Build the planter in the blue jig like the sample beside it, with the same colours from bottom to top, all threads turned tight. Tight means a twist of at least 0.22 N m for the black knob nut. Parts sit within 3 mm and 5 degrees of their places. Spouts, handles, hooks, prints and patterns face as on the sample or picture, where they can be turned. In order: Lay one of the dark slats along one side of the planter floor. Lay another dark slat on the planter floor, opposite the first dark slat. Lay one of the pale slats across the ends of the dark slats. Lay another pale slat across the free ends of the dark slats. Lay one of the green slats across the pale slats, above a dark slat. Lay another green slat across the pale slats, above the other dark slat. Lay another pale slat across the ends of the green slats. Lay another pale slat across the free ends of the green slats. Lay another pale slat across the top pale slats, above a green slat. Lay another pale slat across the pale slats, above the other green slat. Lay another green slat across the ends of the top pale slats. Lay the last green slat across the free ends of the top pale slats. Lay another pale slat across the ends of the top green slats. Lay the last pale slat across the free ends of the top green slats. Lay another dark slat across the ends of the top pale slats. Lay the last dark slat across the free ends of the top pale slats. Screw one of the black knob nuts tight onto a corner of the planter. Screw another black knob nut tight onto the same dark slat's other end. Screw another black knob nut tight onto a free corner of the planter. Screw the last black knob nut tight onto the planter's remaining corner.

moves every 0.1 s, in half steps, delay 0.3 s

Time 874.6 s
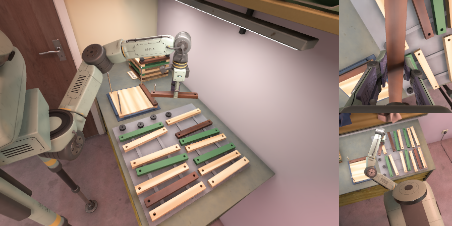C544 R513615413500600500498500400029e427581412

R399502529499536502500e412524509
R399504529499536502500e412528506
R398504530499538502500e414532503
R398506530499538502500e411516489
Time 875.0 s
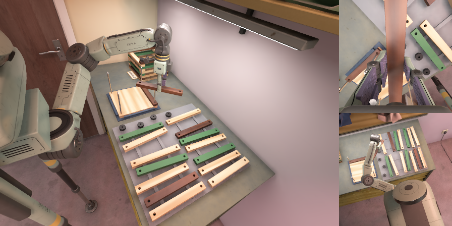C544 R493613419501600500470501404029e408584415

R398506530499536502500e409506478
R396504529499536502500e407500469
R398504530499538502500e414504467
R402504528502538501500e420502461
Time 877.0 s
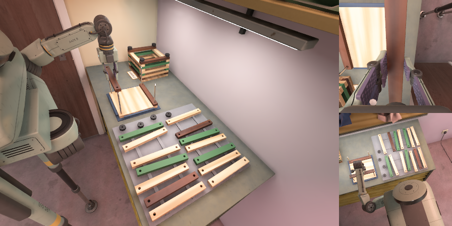C544 R433617436499600500412499452029e359590397

R498540499e487520498
R498558499e483524496
R500572500e482514491
R502580501e483504486
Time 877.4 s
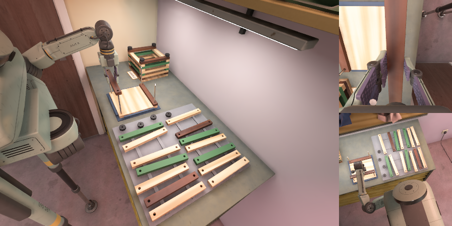C544 R432623436499600500412499452029e357593397

R500582500e484514492
R498584499501500498500e484534499
R500580500e486540503
R500564500e491532503
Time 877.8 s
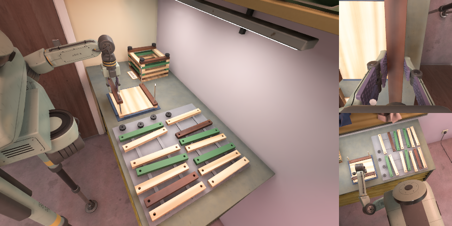C544 R432640436499600500412499452029e354596395

R500548500e495524504
R500532500e496516502
R500520500e497510501
R500510500
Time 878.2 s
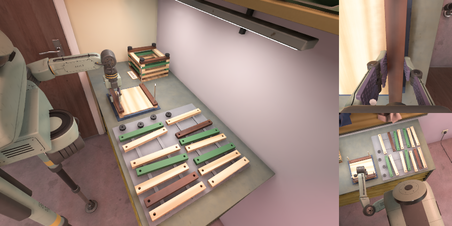C544 R432655436500600500412500452029e352603396

hold
hold
R500500500500500500510
R500500500500500500508
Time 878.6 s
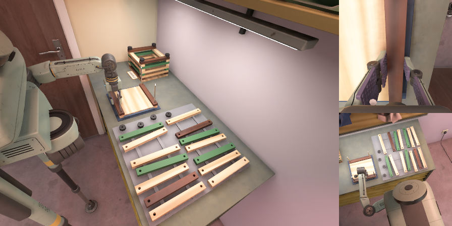C544 R432657436500600500412500452029e351605396

hold
hold
R500496500
R500486500
R500468500
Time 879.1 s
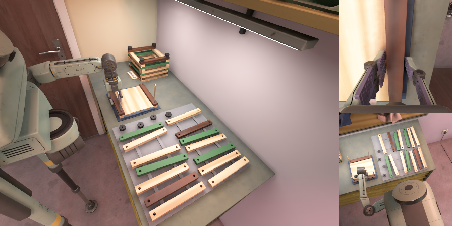C544 R432657436500600500412500452037e351605396

R500448500
R500426500e511462495
R500408500e514450493
R500396500e517446492
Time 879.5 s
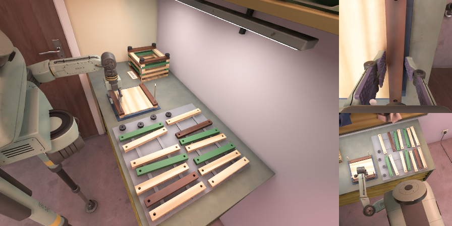C544 R432653436500600500412500452037e352602396

R502392497500498500500e521448494
R512396486499490502500e526464505
R527408470499480502500e532476517
R542428456500472500500e535490526
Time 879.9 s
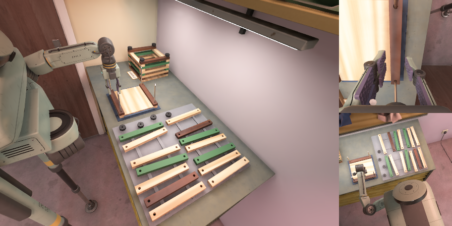C544 R432632436500600501413500451037e355591394

R549456444500466500500e533496527
R553480439497462501500e532498524
R554494440497462501500e533496522
R554500440500462500500e533496522
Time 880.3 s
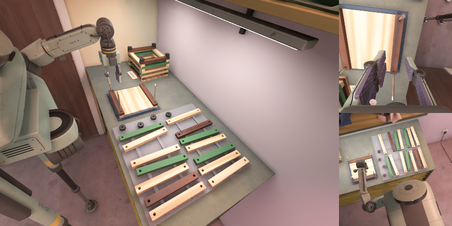C544 R439614428500600501421501438037e362588398

R554500440500462500500e537502527
R552502441500460500500e539498524
R552506441498460499500e542498523
R551508442498462499500e544504527
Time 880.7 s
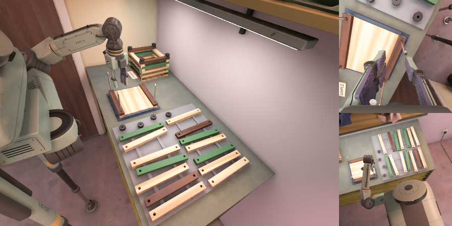C544 R450613415500600501442500419037e370587403

R548514446498462499500e545500523
R546522449500462500500e540494515
R544528452500462500500e541500518
R542536451498462499500e538504518
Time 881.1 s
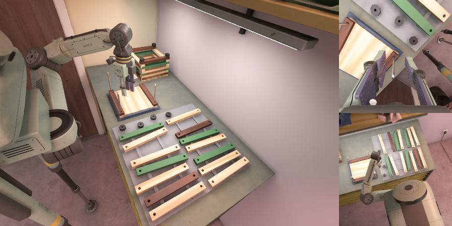C544 R461614403500600500467500406037e379587408

R540542455498460499500e536500514
R537548460500462500500e538512518
R537554460501462498500e537512517
R536560461499462497500
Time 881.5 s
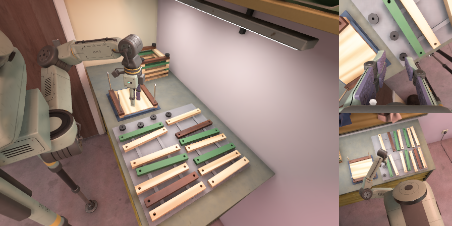C544 R471621392499600500495500400037e388586411

R533562462498460499500e537508513
R532560463500462500500e543518519
R531560465500464500500e545516516
R529556467499466497500e544526517
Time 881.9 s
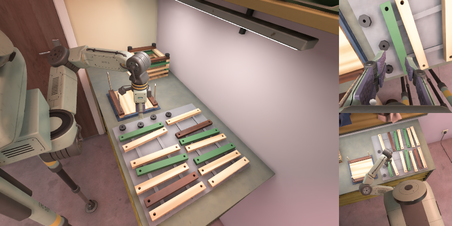C544 R479633384500600500524500403037e396588415

R525546473499470497500e539524514
R518534481500478500500e528512509
R512522486500486500500
R506510492
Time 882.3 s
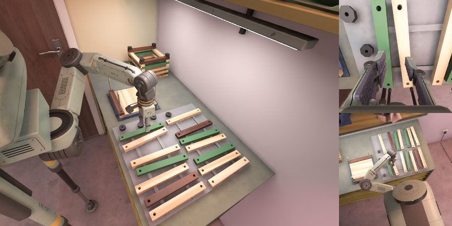C544 R485645376500600500548500412037e406592418

R502504497
R500500500500498500500
R500500500
hold
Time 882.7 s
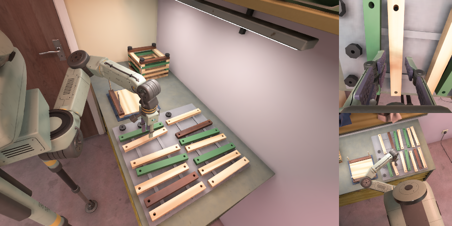C544 R487649374500600500556500417037e409592418

hold
R500506500
R500512500
R502524501
R501534503
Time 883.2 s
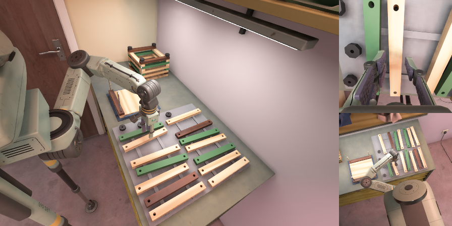C544 R487650374500600500556500417037e409592418

R499538502
R500536500
R501528498
R500518500
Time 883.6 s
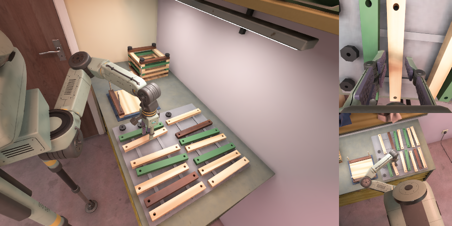C544 R487655374499600500556501417037e409595419

hold
R500502500
R500500500500500500482
hold
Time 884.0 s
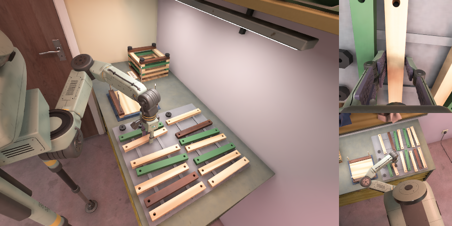C544 R487661374499600500556500417037e410597420

R500502500e496494499
hold
hold
hold
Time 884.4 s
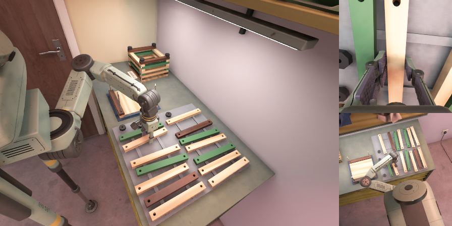C544 R487661374499600500556500417030e410597420

hold
hold
R500492500
R500480500
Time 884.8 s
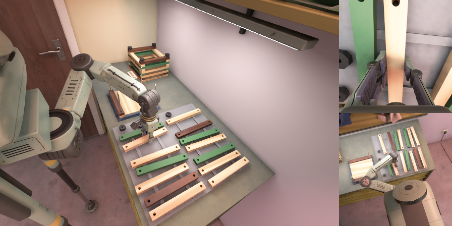C544 R487661374500600500556500417029e410596420

R500458500
R498440503
R492422519500502500500
R486412536e462476489
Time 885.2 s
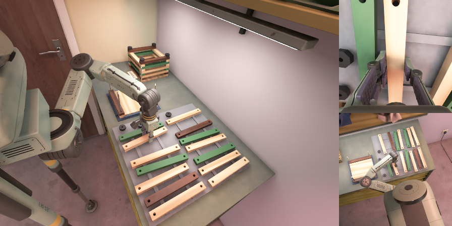C544 R487658374499600500556500417029e409595419

R479408549e457476486
R476408554500502500500e460480485
R476412558e465486488
R475416563e471488490
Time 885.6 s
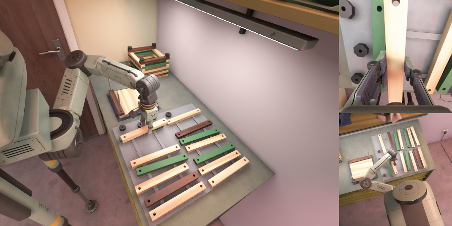C544 R485641379500600500556500417029e403590417

R470426574501502503500e472492491
R466442580502504501500e469500492
R461460591e462504492
R459478598500502500500e455490482
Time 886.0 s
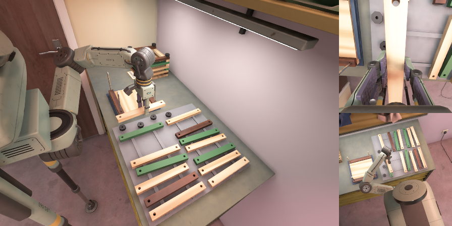C544 R480622392501600500555499416029e395588415

R458492602e456494483
R457500601502502501500e468510493
R457506601e471506493
R457506604502502501500e473492487
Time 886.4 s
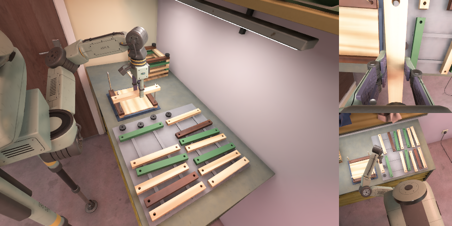C544 R471614412500600499553499415029e386588412

R458506602e484498492
R458506602503502499500e493508500
R457506604503504499500e498514506
R457506601e506512509
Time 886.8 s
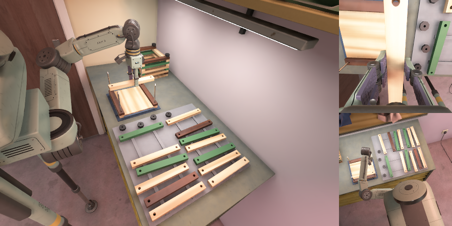C544 R462615433500600499551499414029e382588410

R458506599502502501500e513508509
R462506597502502501500e519506511
R467506586e522502510
R472506568
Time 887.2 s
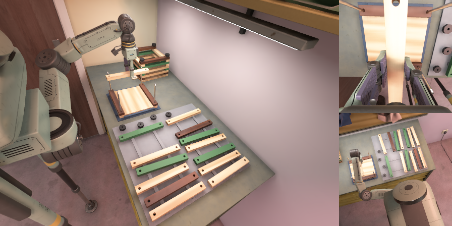C544 R453616454500600499550499413029e383591412

R481504547
R489502527502502501500
R497502512
R499502504
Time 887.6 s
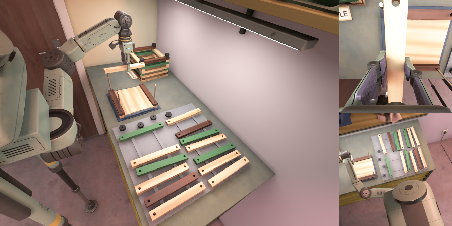C544 R446617471500600499549499413029e387592414

hold
hold
R500506500
R500514500
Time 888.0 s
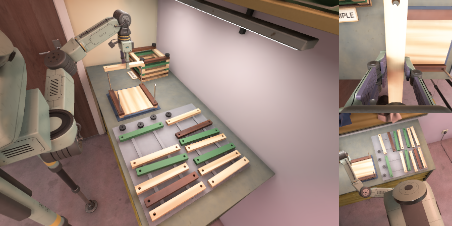C544 R445617474500600500548500412029e387592414

R500520500
R502526501
R502538501e486502496
R500552500e482502495
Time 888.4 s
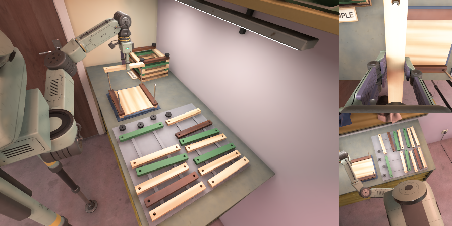C544 R445620474500600500548500412029e386594414

R498568499e475518498
R500582500e476534503
R500588500e478542504
R500586500e481542504
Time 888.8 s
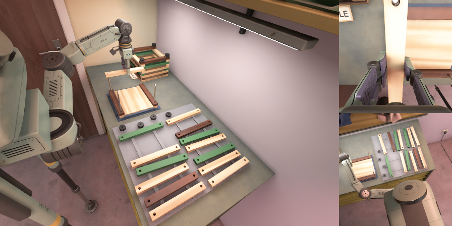C544 R445631474500600500548500412029e383596414

R500570500
R500558500
R500538500
R500524500
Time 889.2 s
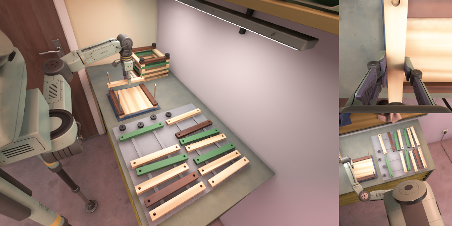C544 R445649474500600500548500412029e379604415

hold
R500502500
hold
hold
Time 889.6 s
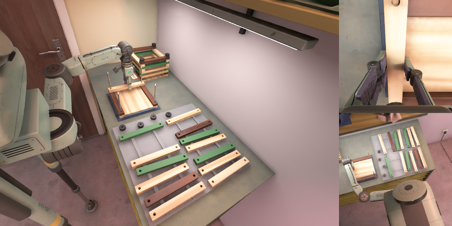C544 R445654474500600500548500412029e378608415

R500502500500500500510
R500502500500500500509
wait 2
R500494500
R500484500
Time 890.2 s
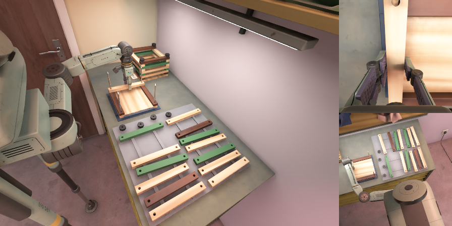C544 R445655474500600500548500412037e378608415

R500468500
R500448500e508470496
R500426500e513458494
R500406500e519452493
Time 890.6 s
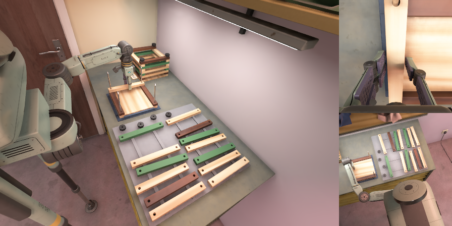C544 R445652474500600500548500412038e378607415

R503394499e526446493
R508394496e532450495
R524400485e539450495
R548416472e544456496
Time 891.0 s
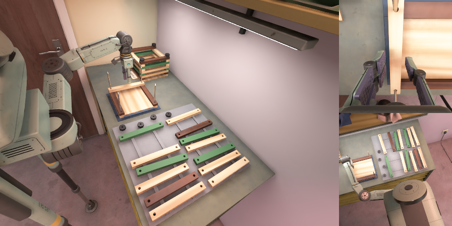C544 R445635474500600500548500412038e382596414

R571440458e547462498
R585470451500498500500
R594490445
R595498443
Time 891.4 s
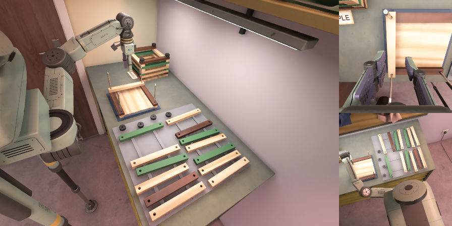C544 R452615469500600500548500412038e391587413

R595500443e552490506
R594500445e557488502
R594500445e559490501
R595502443500498500500e565494500
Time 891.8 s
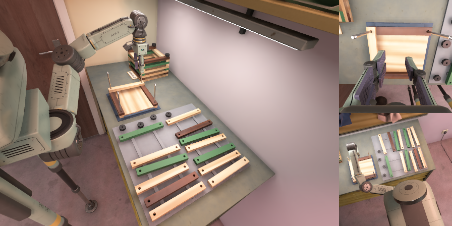C544 R472613457500600500549500413038e402585414

R595500443e569494498
R595500443e573496496
R595504443e572498493
R594516445e573502491
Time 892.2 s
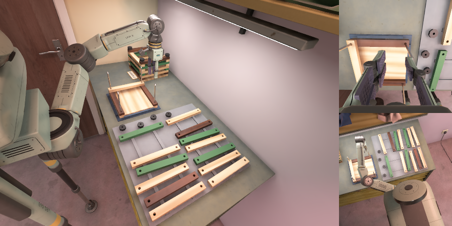C544 R493613445499600500550501413038e416583414

R588530448e569510493
R584546450e561520495
R575562456501498498500e550526500
R567578461e544534503
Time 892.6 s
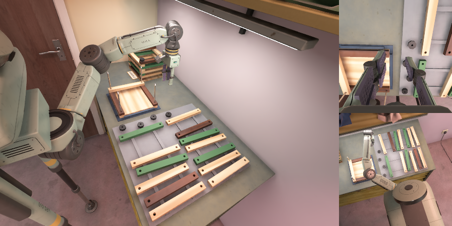C544 R513615433499600500550500413038e432584413

R555586467e534538506
R549590470e530540506
R544582474e528538504
R535568480e525534502
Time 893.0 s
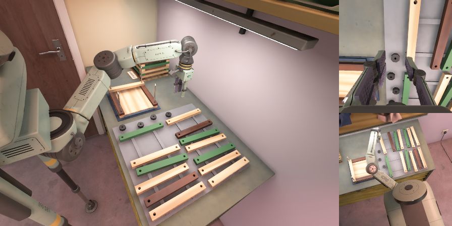C544 R529630424499600500551501414038e443590413

R526550486498498499500e519524501
R517534489
R508518496
hold
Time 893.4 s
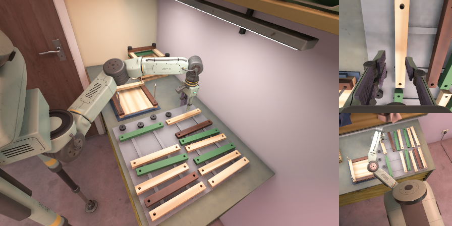C544 R537646419499600500551501414038e449597413

hold
R500500500
hold
R500504500
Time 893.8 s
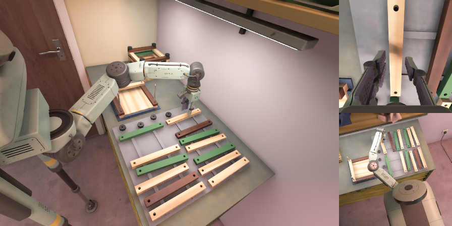C544 R539649418500600500551500414038e449599413

R500508500
R500518500
R500530500
R500536500
R500538500
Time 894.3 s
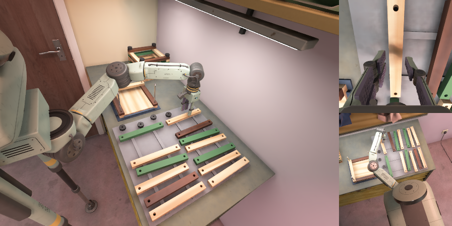C544 R539651418500600500551500414038e449600414

R500532500
R500524500
R500514500500500500482
Re498496499
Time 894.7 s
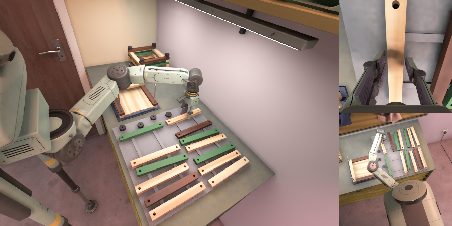C544 R539659418500600500551500414038e449604415

R499502502
hold
R500500500
hold
